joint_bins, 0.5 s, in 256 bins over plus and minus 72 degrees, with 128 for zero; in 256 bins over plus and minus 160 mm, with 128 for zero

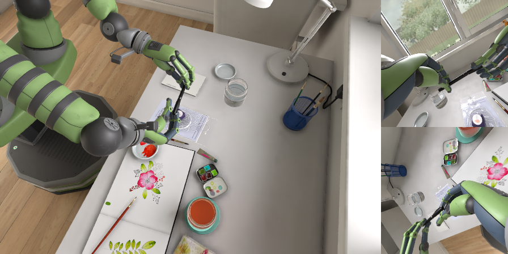R joints -33 45 -46 84 62 60 40, 729 -40 174, 0 97 -26, 42 -23 -88, 26, tips 16 22 147, 24 65 144, 6 62 145. L joints -33 30 -16 114 31 -36 -30, 730 64 167, 58 -7 -81, -82 2 -58, 4, tips 18 -37 146, 25 -57 148, 6 -56 147. Torso joints 299. Camera 900 -380 741, -15 46 -87, 95 32 1

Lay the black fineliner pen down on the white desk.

131 127 129 128 129 130 125 54 128 127 128 128 126 128 128 128 128 128 128 128 128 128 128 128 0 128 128 128 128 128 128 128 128 128 128
